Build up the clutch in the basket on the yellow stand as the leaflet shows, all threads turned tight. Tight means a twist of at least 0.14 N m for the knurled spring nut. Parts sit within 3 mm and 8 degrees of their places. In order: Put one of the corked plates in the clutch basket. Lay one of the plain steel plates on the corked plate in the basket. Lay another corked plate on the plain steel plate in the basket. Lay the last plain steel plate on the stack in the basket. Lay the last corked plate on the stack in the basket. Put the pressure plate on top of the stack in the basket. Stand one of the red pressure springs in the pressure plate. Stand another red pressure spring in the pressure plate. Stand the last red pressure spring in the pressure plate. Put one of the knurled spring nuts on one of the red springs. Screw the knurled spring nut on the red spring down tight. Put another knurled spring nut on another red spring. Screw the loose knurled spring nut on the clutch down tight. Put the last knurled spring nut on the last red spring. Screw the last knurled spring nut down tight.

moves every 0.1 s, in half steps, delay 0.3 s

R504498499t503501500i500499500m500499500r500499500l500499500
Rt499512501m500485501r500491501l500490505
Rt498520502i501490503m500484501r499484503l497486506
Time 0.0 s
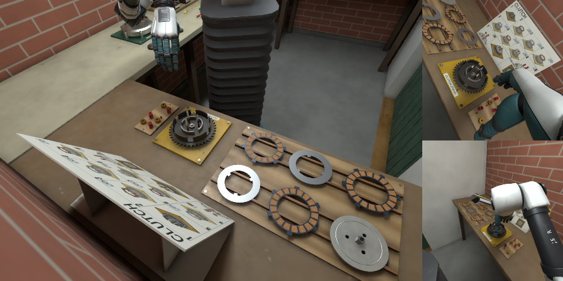C550 R461590416500600500501500400096t515488623i521606624m504606625r487607622l472604602e410577490

Rt498522501i500487503m499487502r497484502l496486506
Rt500518500i500489502m499484499r497484501l497485504
Ri500496500m500484498r498484500l498485503
Ri500496500m501484497r500484499l499485502
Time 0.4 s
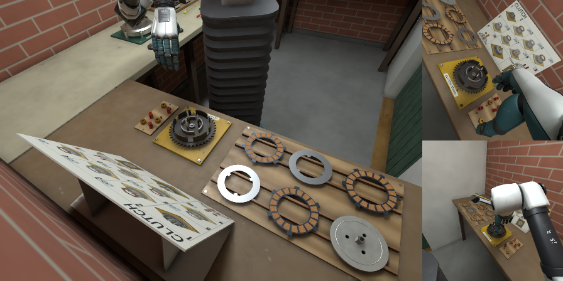C550 R461590416500600500501500400073t514506625i522597627m504591627r486592624l469591608e411577490

Ri500494500m501485496r502485498l501486501
Ri500493500m501486495r502485497l504487500
Ri500495500m501486495r502485496l505487499
Ri500495499m500487493r502486495l505488498
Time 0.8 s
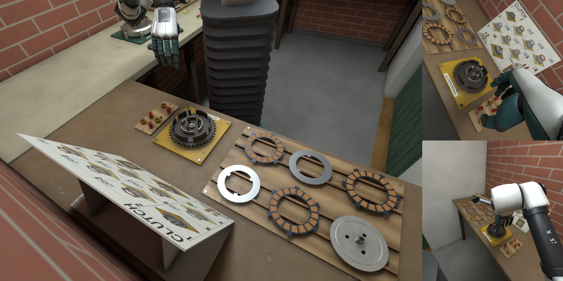C550 R461590416500600500501500400048t515517625i521589627m504571624r485572623l467572612e411577490

R502496500i500496499m500487493r502486494l505488497
Ri500496499m500488492r502487493l505488496
Ri500496499m501489491r502487492l505488495
Rm501489491r502488492l505489494
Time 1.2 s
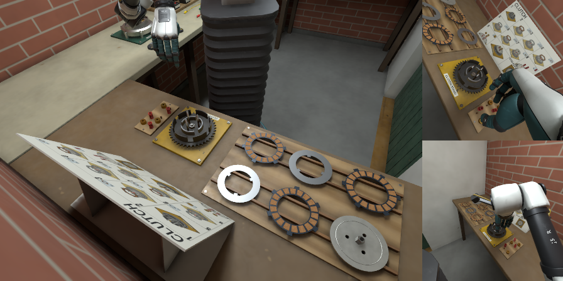C550 R461590416500600500501500400035t515517625i521581626m504554615r488554617l474556610e410577490

Rm501490490r501489491l504489494
R506496501m500491490r501490490l503492494
Rm500492489r501490490l503494495
Rm500493490r501491489l502497496
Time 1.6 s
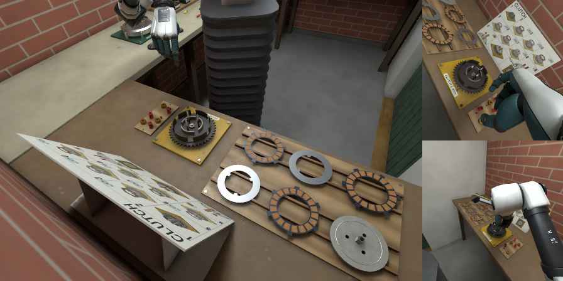C550 R461589416500600500501500400026t515517625i521578625m506539604r490538607l479541603e410577490

R504496499m500496491r501494490l502498496
Rm500499493l502499497
Rm500500495r500498494l503499496
Rm500501495r500499494l503499496
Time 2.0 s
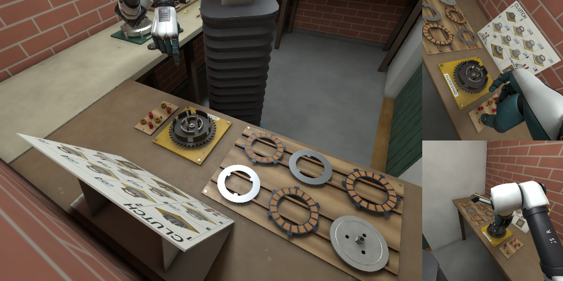C550 R461589416500600500501500400022t515517625i521578625m506530591r491527594l480534596e411578489

R504498499m500501496r500499494l503499496
R508498499499498496500m500501496r500500495l502499496
R514498498501498492500m500502496r500500495l502499496
R520498497500498488500m500502496r500501495l502500496
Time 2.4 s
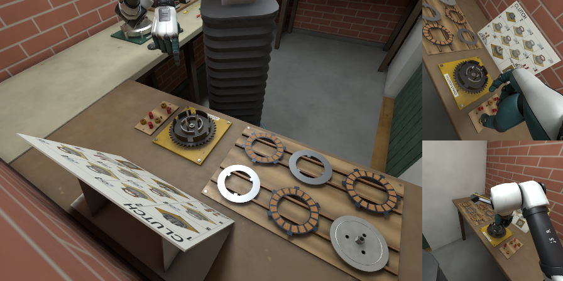C550 R461589416500600500501500400023t515517625i521578625m506531584r491526587l481532591e411578489

R525498494500496484500m500502496r500501495l503500496
R531498494501494480500m500502496r500501496l503500496
R537496493500494474500r500501496l502500496
R541492492502494469500r500501496l502500496
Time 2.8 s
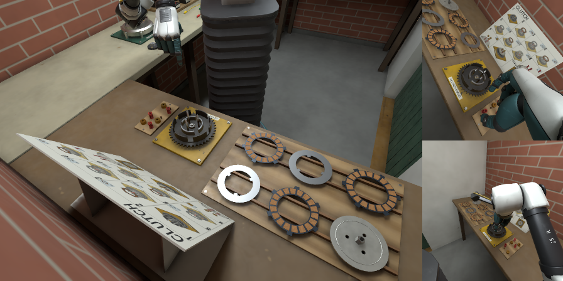C550 R465589415508600500502500400024t515517625i521578625m506533579r492527581l481531586e411578490

R543490490501496464500r499502496l502500496
R547484487500498460500r499502496l502500495
R546478485500498454500r499502496l502500495
R546470483501500449500r500502496l502500495
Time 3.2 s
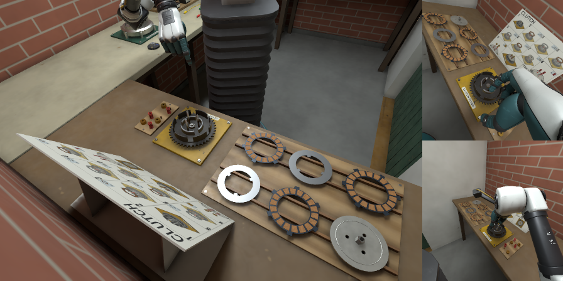C550 R473588414528596502507500400024t515517625i521578625m506535576r492528575l481530581e413580490

R541464478502504445500r500502496l502500495
R537456475502506439500r500503497l502501496
R526450468501510435500r499502498l501501496
R513444462502516431500l501501496
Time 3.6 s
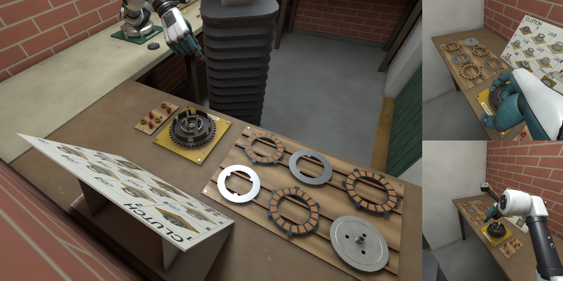C550 R482583411558581503506499400024t515517625i521578625m506535576r491531570l481530575e415582491

R496440454504520429500l501501496
R476440445506526426500l501501496
R455442438507530422500l501501496
R432450431511536420500l501501496
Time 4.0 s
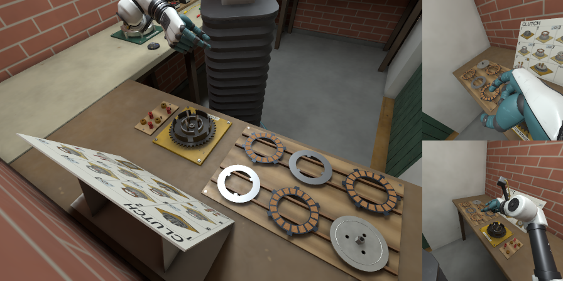C550 R486571403589546497496501400024t515517625i521578625m506535576r491533567l481531571e417585493

R405466427513544419500
R378484424515550419500
R352510424519556417500
R335538432523560418500
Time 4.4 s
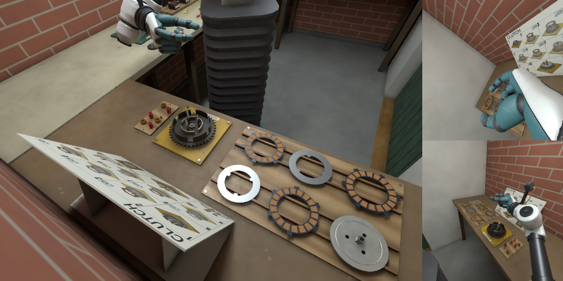C550 R473559388597496475476515404024t515517625i521578625m506535576r491533567l480532567e419588496

R319568445525566418500
R313586460526568413500
R327576474523564404500
R354546480510558387500
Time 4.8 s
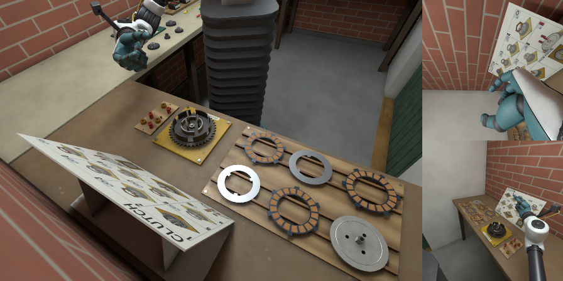C550 R439564373564455438458548423024t515517625i521578625m506535576r491533567l480532567e423592499

R384522480498554371500
R417520481491548362500
R447536481490544360500
R475552483493540362500
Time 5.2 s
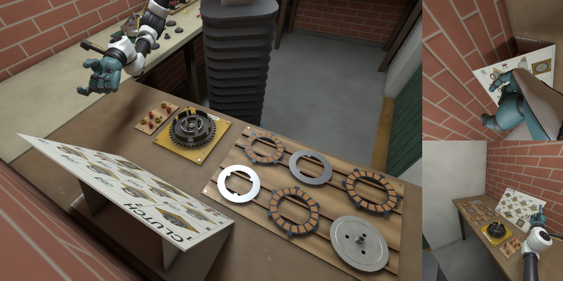C550 R405575367493441420481580443024t515517625i521578625m506535576r491533567l480532567e429596496

R504568483495538365500
R520576485503534376500
R519580489515528395500
R504574501525520420500
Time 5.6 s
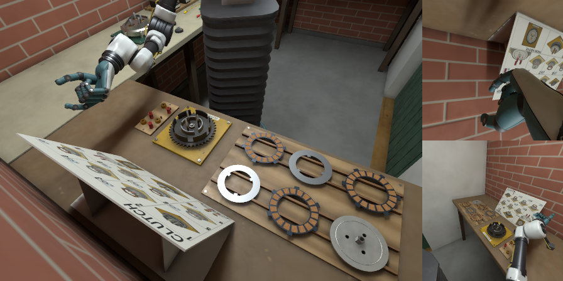C550 R395588364428478434538567436024t515517625i521578625m506535576r491533567l480532567e438598485

R491568511531514435500
R491560520535510445500
R497548523533506449500
R506538527533504451500
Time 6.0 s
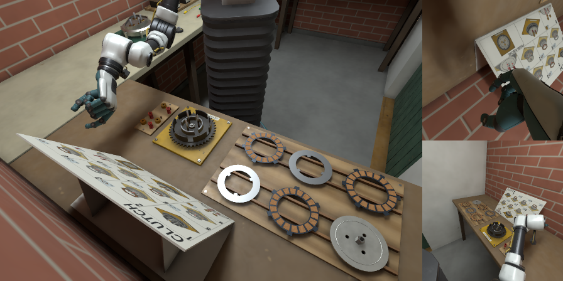C550 R396606364422534448562545436024t515517625i521578625m506535576r491533567l480532567e438595477

R512528531532504453500
R519518532530502455500
R523510531528500458500
R525502533529498460500
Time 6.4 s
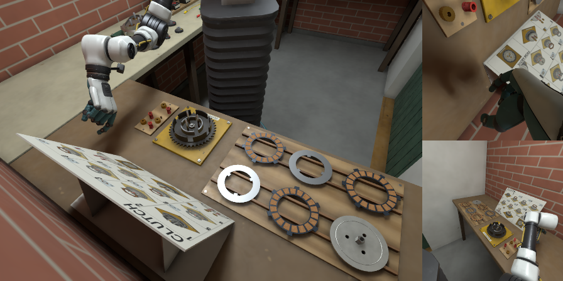C550 R397617370438569463574536443024t515517625i521578625m506535576r491533567l480532567e432589473

R527494533525496462500
R525488533523494464500
R525482533522494467500
R523478531518494471500
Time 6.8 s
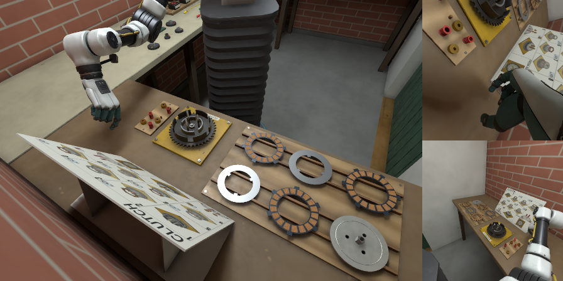C550 R403619376460589478583525449024t515517625i521578625m506535576r491533567l480532567e427583470

R522478529516494473500
R520476525515492476500
R517476524513492478500
R515476522512494482500
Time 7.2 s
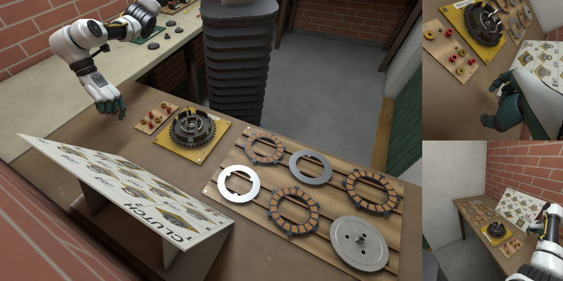C550 R408616383480597489589513456024t515517625i521578625m506535576r491533567l480532567e423579469

R513478520510494484500
R511478519508494487500
R508482515507496489500
R506486511505498493500
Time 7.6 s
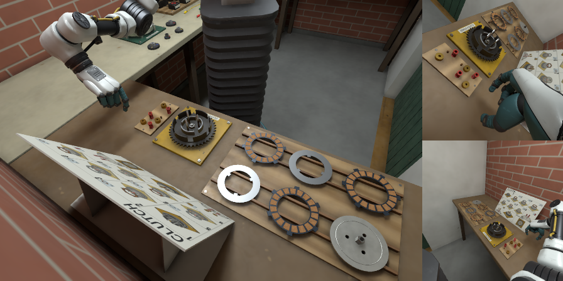C550 R411612387494600496592504461024t515517625i521578625m506535576r491533567l480532567e421575467

R505490507503498495500
R505492505
hold
hold
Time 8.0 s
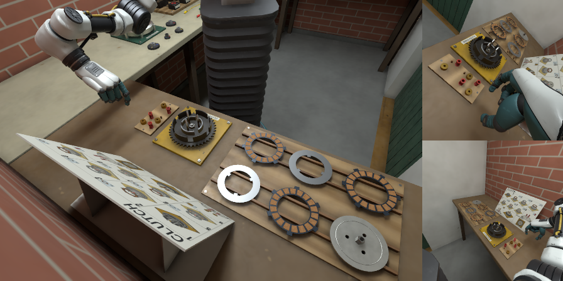C550 R412610389499600500593501463024t515517625i521578625m506535576r491533567l480532567e420574467

hold
hold
hold
R503496504
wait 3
B500502500
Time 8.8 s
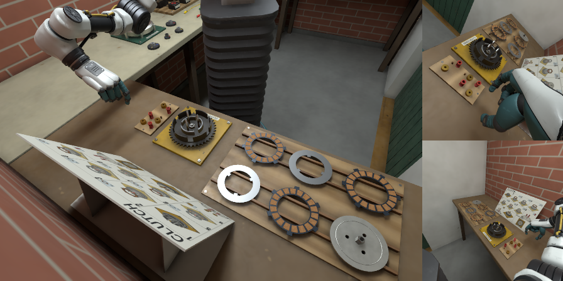C550 R412610390500600500593500463024t515517625i521578625m506535576r491533567l480532567e420574467

B502507501
R503494504 B505516502
R506494501 B508526502
B510535503
B512543504
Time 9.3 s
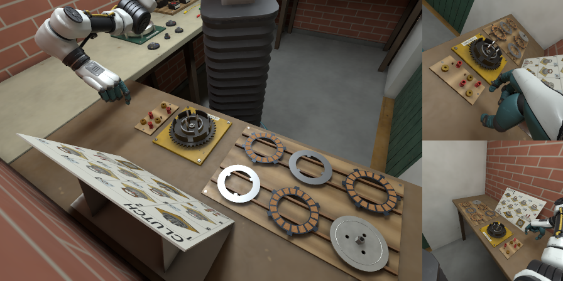C550 R414610389500600500593500463024t515517625i521578625m506535576r491533567l480532567e423574466

B514550505
B516556505
B517561506
B518565506
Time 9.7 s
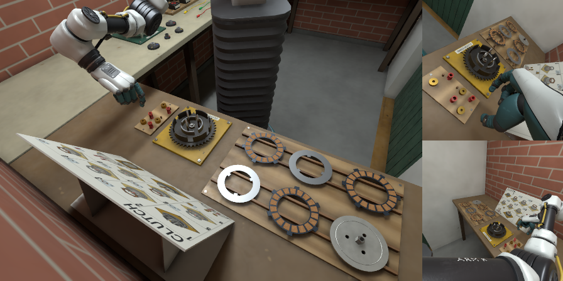C550 R431610384500600500593500464024t515517625i521578625m506535576r491533567l480532567e441574460

B519567507
B520569507
B519568507
B519568506
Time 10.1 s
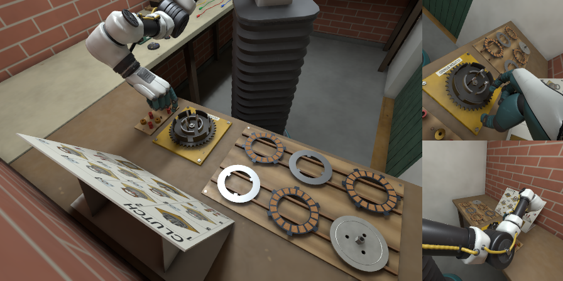C550 R459610375500600500594500466024t515517625i521578625m506535576r491533567l480532567e469574451

B518565506
B517560506
B515555506
B514550505
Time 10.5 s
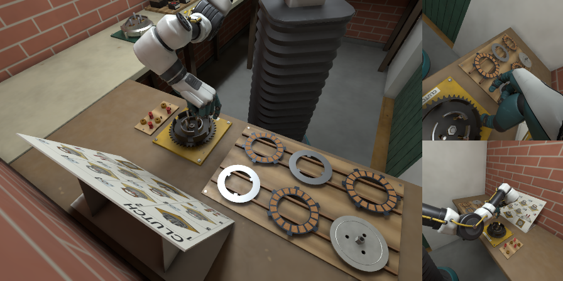C550 R491610366500600500595500468024t515517625i521578625m506535576r491533567l480532567e498574443

B512542504
B510534503
B507525502
B504516501
